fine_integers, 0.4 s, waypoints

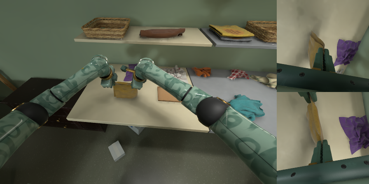R 622 91 972, 43 35 -83, 88 2 47, 3. L 616 211 972, 47 -1 -88, 88 1 47, 4. Base. Head 6 46. Camera 135 8 1408, 69 7 -72, 10 -99 0
62186,9065,97178,19519,21739,8753,285,61613,21060,97172,19362,19491,4775,363,0,0,0,1006,8001

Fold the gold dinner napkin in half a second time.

59971,9060,96341,19515,21726,8760,460,59453,21087,96400,19362,19497,4783,229,6,1,-1,1005,8006
